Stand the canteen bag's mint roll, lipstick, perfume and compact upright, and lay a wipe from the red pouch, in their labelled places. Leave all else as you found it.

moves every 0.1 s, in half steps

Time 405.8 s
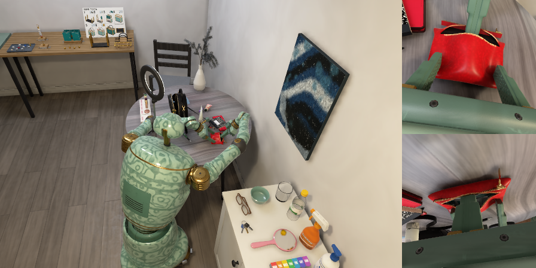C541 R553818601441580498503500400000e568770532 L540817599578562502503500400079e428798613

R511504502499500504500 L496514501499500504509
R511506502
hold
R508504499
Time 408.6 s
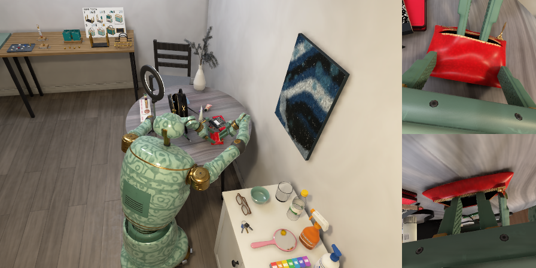C541 R550817601431573498503500400023e568772533 L540817599577563502503500400093e428798613

R496500501
R498500501499500503500
R500502500 L496520499500500506500
hold
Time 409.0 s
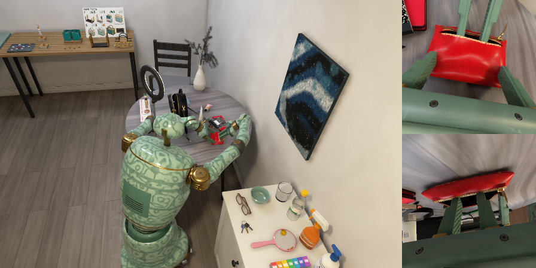C541 R549817601430571498503500400023e568773533 L540817599577563502503500400093e428798613

hold
hold
R492506501500500500517
R481510501
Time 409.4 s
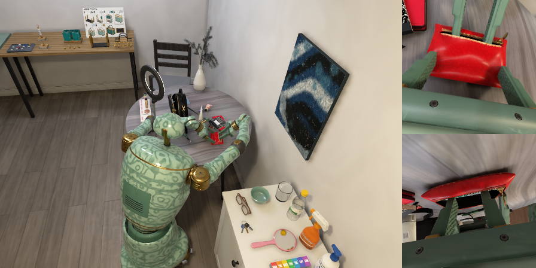C541 R548818601430571498503500400039e568773533 L540817599577563502503500400093e428798613

R481516501499500498500
R485520499501500496500
R489516500
hold
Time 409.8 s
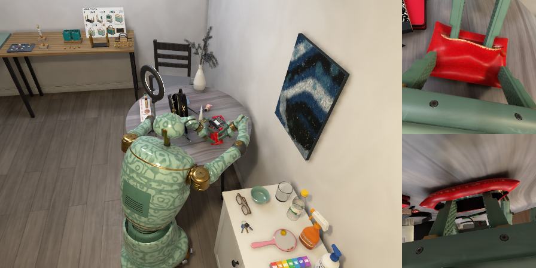C541 R546820601431572499502500400040e570774532 L540817599577564502503500400093e428798613

hold
R496512501
R496514501498498501490
R494514500498498501490
R494516500499500498494
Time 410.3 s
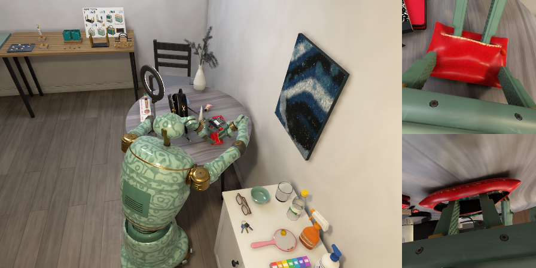C541 R546820601431572499503501400029e569774532 L540817599577564502503500400093e428798613

hold
R496518499497500499492
R497518499
R499518498497498499491
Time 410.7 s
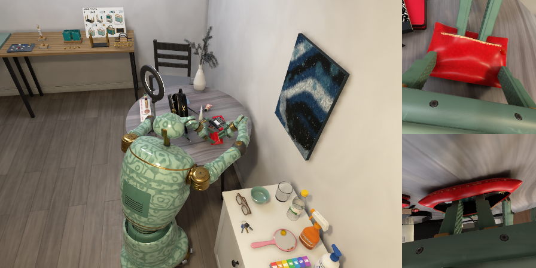C541 R546820602430572499502502400013e570774532 L539817599577564502503500400093e428798613

R497518499497498499490
R497518499495500498495
hold
R496518499
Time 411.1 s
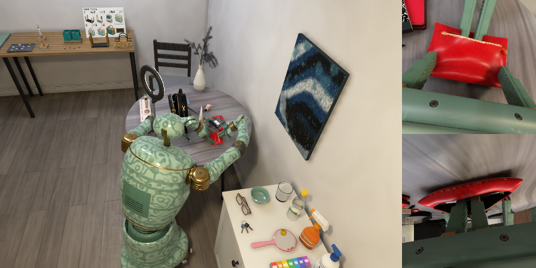C541 R546820602430572499502501400008e569774532 L540817599577564502503500400093e428798613

hold
R497516499
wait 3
R499514498499498498510
R499512498499498498530
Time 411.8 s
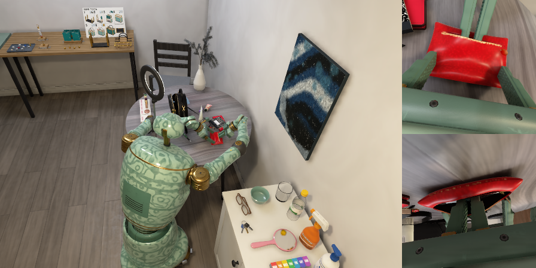C541 R546820602431572499502501400008e570774532 L540817599577564502503500400093e428798613

R502508499
hold
R503508501
hold
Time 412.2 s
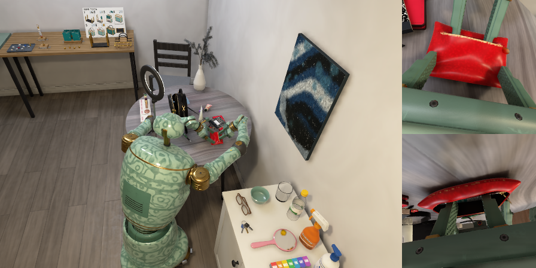C541 R546820601431572499503501400036e570774532 L540817599577564502503500400093e428798613

hold
R503494501497500499500
R501482502
R494480500499500496500
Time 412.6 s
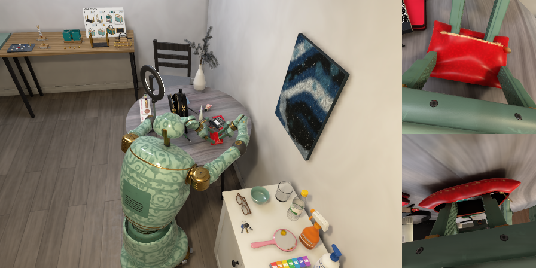C541 R546819601431572498503500400037e569773532 L540817599577564502503500400093e428798613

R489484500501500491500
R487496500
R487508500
R491522499499500503500
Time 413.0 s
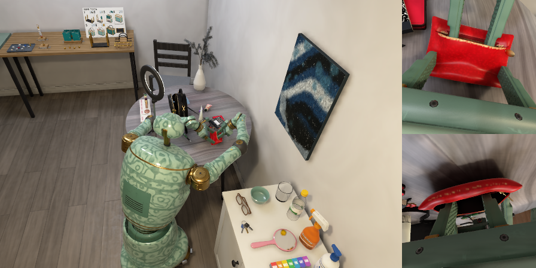C541 R544817601434575499503500400037e570771531 L539817599577564502503500400093e428798613

R494530500498500505500
R494524500
R494514500
hold
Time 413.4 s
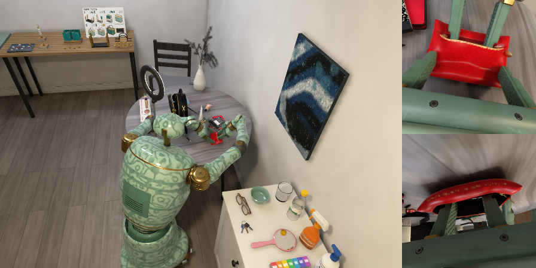C541 R543820601433574498502500400037e570773531 L539817599577564502503500400093e428798613

hold
R494514500500498500492
R494516500500498500490
R494516500498500501492
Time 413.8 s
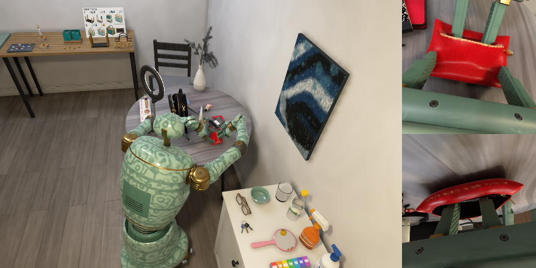C541 R543820601432574498503500400025e570774531 L539817599577564502503500400093e428798613

R494516500498500501490
R496516501
hold
hold
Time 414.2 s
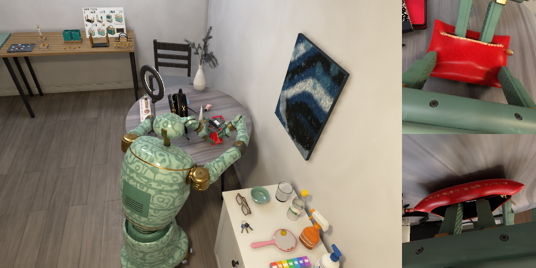C541 R543820601432573498503500400020e570774531 L539817599577564502503500400093e428798613

R496516501499500498490
hold
R498516501499500498496
R498516501497500499494
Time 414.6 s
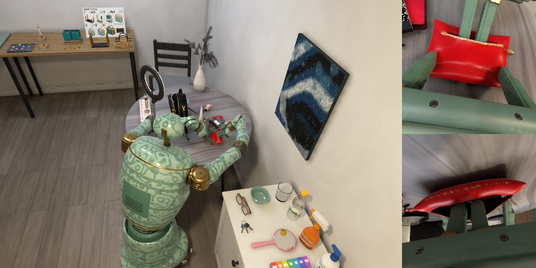C541 R543820601432573499502501400004e570774531 L539817599577564502503500400093e428798613

hold
R500514500499498498500
hold
hold
hold
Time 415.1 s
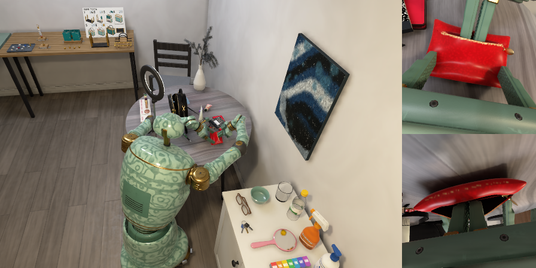C541 R543820601432573498503501400004e570774531 L539817599577564502503500400093e428798613

R500502500498500490500
R502490499499500479500
R502478499499500475500
R504472501501500474500
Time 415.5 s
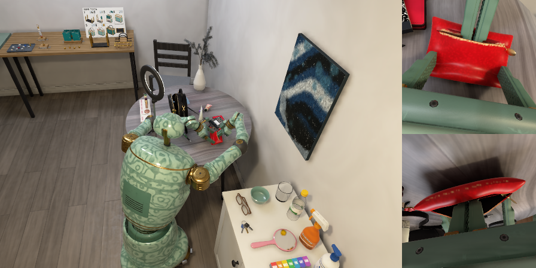C541 R543818601442581498503500400003e570769530 L539817599577564502503500400093e428798613

R504470501501500472500
R504468501501500474500
R504478501501500485500
hold
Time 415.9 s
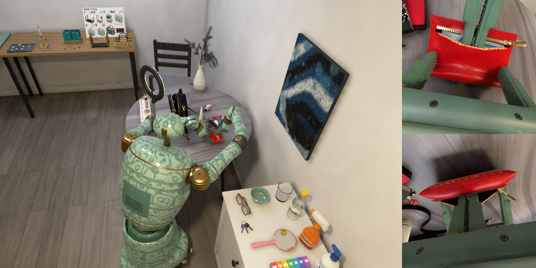C541 R544812601456590499503500400003e569761530 L539817599577564502503500400093e427798613

R500498500500500500500
hold
hold
hold
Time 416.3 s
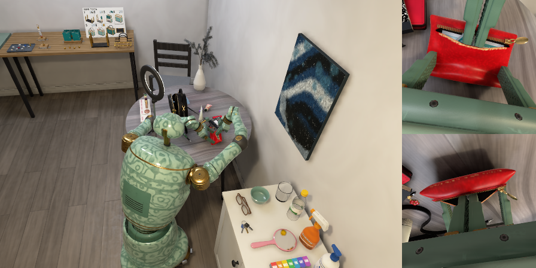C541 R544812601457590499503500400003e569761530 L539817599577564502503500400093e427798613

R500488500
R500474500
R500468500
R503474501499500503495
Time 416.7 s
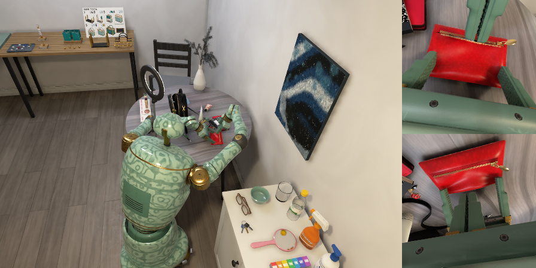C541 R544807601457590499503500400002e568759530 L540817599577564502503500400093e428798613

R504472501499500504500
R506470500500500506500
R504482501499500504500
R503496501
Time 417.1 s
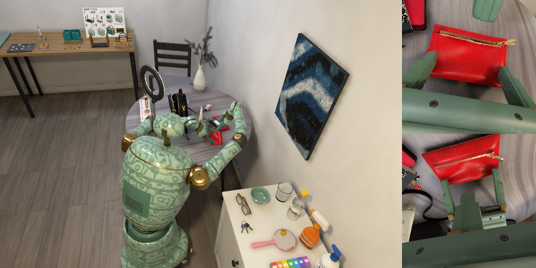C541 R545801601454589499503500400000e567757530 L540817599577564502503500400093e428798613

hold
hold
L500500500500500500500
hold
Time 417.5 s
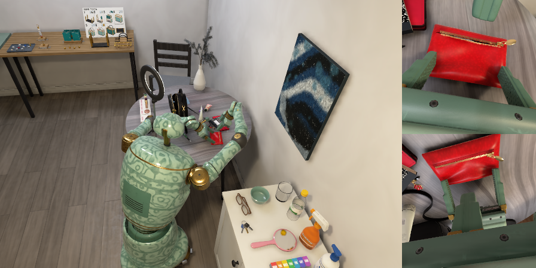C541 R545801601454589499503500400000e567757530 L540816599578563502503499400094e427798613

hold
hold
hold
R500528500502500487514 L500518500499500504500
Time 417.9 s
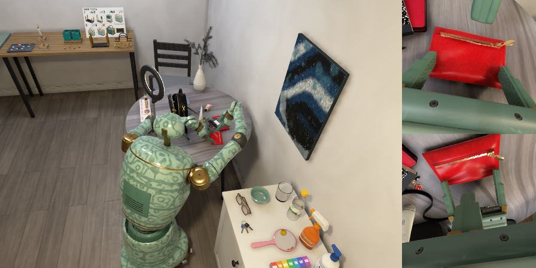C541 R545801601454589499503500400000e567757530 L540816599578563502503500400094e427798613

R501554502501500474527 L498526501500500506500
R501562502500500470500 L498524501
R501560504501500472500
R503552503500500483500
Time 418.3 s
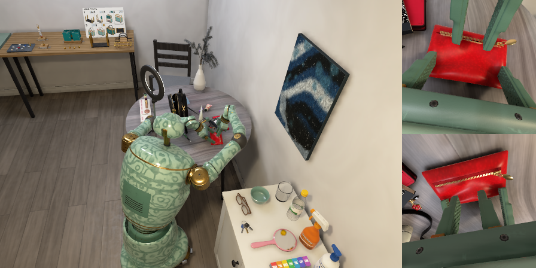C541 R545813602473596499503500400027e567758530 L540817599577563502503500400094e428798613

R507540502
R520524501501500502500
R530510502500500506500
R528502501500500517500
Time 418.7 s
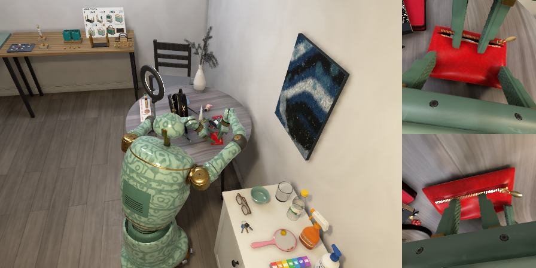C541 R548819602473596499503500400027e568761531 L540817599578563502503499400094e428798613

R522500503500500530500
R520498503499500532500
R518500502498500530500
R515500501498500530500
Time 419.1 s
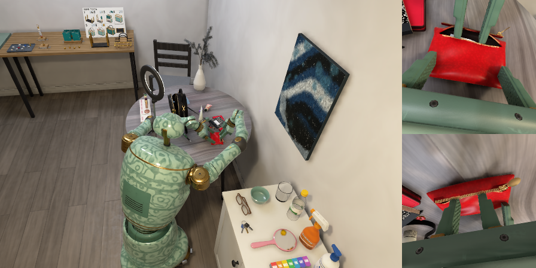C541 R551818602452588498504500400027e569767531 L540817599578563502502500400093e428799613

R518500502499502528500 L496522501501498508490
R514502503501502515500 L496522501501498508490
R511504502501500504500 L496522501500498506490
hold
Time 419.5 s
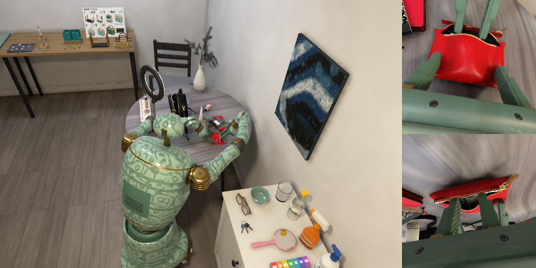C541 R553818602440580499503501400027e568770533 L540817599578563502503500400081e428798613

L496522501500500506495
hold
L494522502
R511504500499500503500
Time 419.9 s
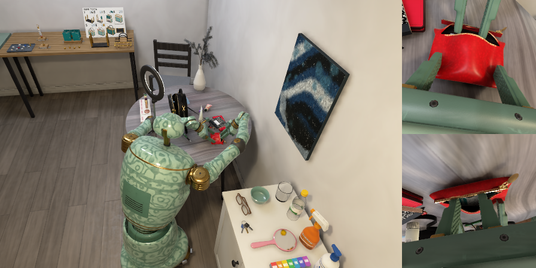C541 R553818602440580498503501400027e568770533 L540817599578562502502500400079e428799613

R515504501499500504500
R513508502 L494522502501498508496
R511510500499502496500 L494522502501498508509
hold
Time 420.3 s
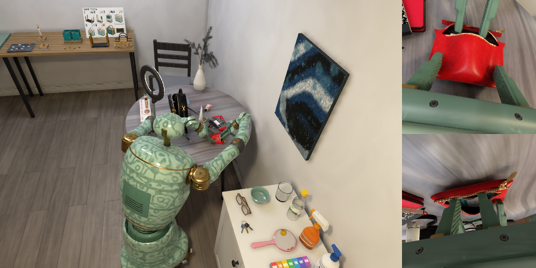C541 R553818602438578498504500400027e567771534 L540817599578562502503500400077e428799613

R509506501501500496500
hold
hold
R501502502500500500500 L501502502500500500500
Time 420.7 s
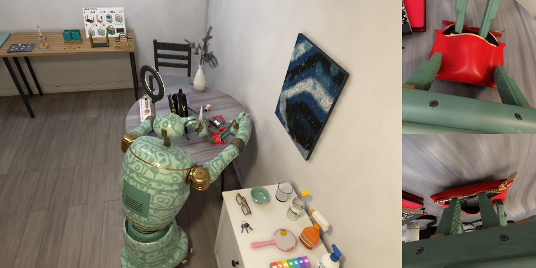C541 R553818602439579498504500400027e567771534 L540817599578562502503500400079e428799613

hold
hold
L497506499
hold
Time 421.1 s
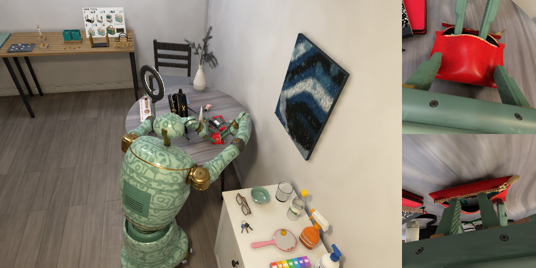C541 R553818602438579498504500400027e567771534 L541816599579561502503500400079e428799613

hold
R513508500499502496500 L493516498499500509500
R519512499500502494500 L490524497500500511500
L491522499499500509500
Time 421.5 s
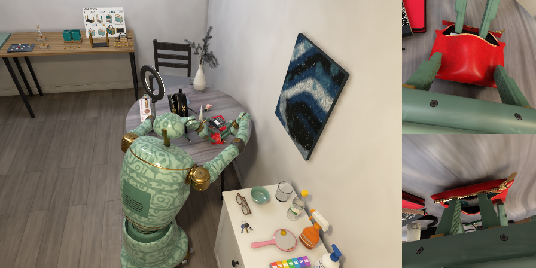C541 R554818602439579498503500400027e567771534 L541817599578563502503500400079e428798613

L491522499
hold
hold
R506506498499500498490
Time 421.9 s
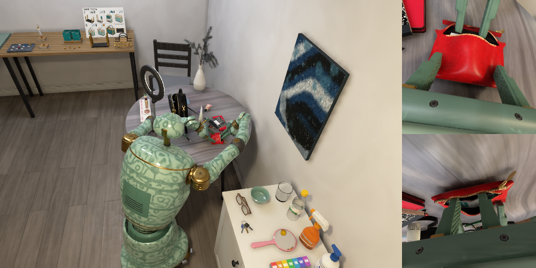C541 R554819602439580498503500400027e567771534 L541817599578563502503500400079e428799613

R499504496499500498490
R494500496500502500500
R491498499499502504506 L493522498499500509516
R492496501499500509500
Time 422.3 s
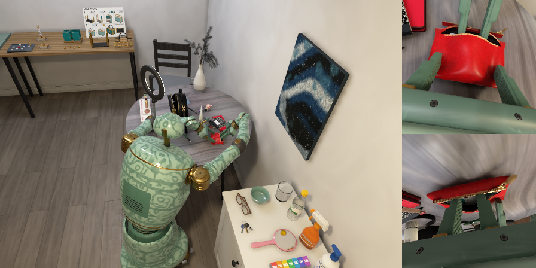C541 R552818601438579498503500400023e568771532 L540817599578563502503500400079e428799613

R492496501500500511507 L494522500501500508500
R494498500500500511500
R494500500499500509500
R496502501500500506500
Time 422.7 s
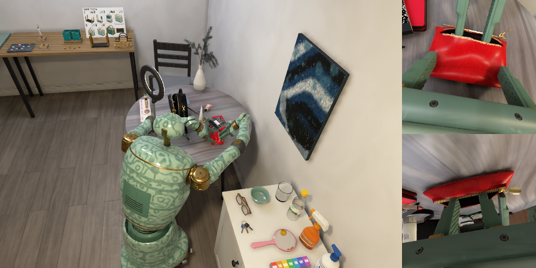C541 R550817601432573498503500400029e568773533 L540817599578563502503500400093e428798613

hold
hold
hold
R496502501499506498503
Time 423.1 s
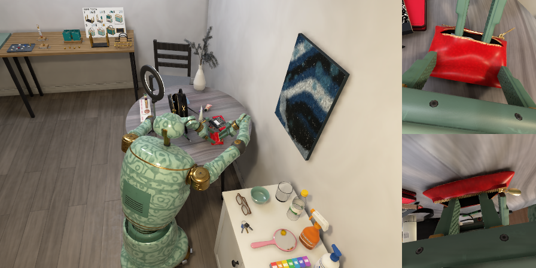C541 R550817601431572498503500400029e568773533 L540817599577563502503499400093e428798613

R491500503499514498500
R491504503500514500500
R491512503501512502500
R495520504
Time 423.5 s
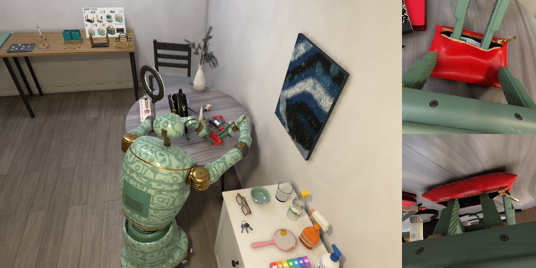C541 R548818602431572505493500400032e572774528 L540817599577563502503499400093e428798613

R499524503
R499518503
hold
hold
R496508501
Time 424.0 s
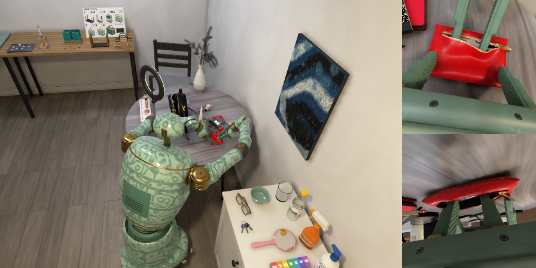C541 R548820602431572505493500400032e573775528 L540817599577563502503499400093e428798613

R492506503
R489506504499498498500
R486506503499494498500
R484506502500492500500
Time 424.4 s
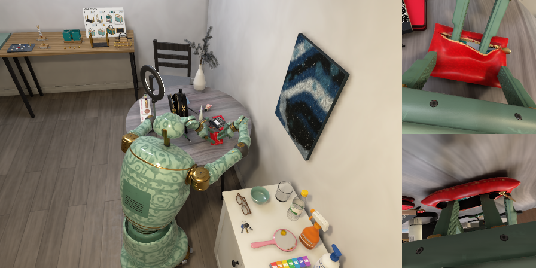C541 R546820602431572504495500400032e572775529 L540817599577564502503499400093e428798613

R483508500500494500500
R487508500500496500500
hold
hold
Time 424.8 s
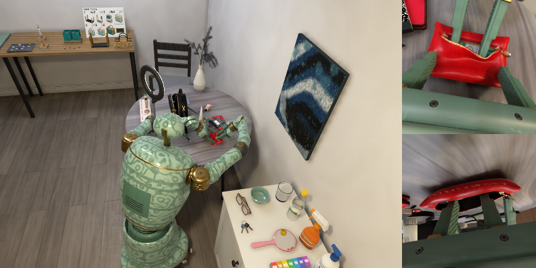C541 R545820602431572502497500400032e571774530 L540817599577564502503499400093e428798613

R501504502500500500500
R507502502500504500500
R516502503500506500500
R520502503500506500500
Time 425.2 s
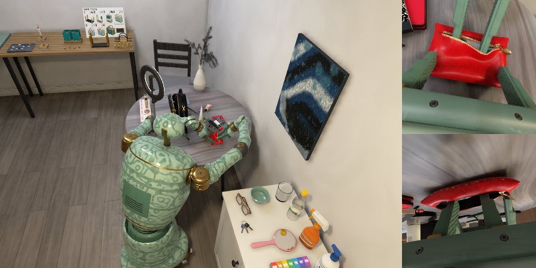C541 R546819602431572503495500400032e572774529 L540817599577564502503499400093e428798613

R514506503500506500500
R507510502
R505510502
hold
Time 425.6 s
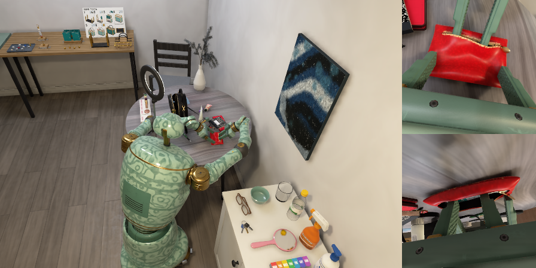C541 R548820602431572505493500400032e572775529 L540817599577563502503499400093e428798613

hold
R509504501
R511500502
R513500502
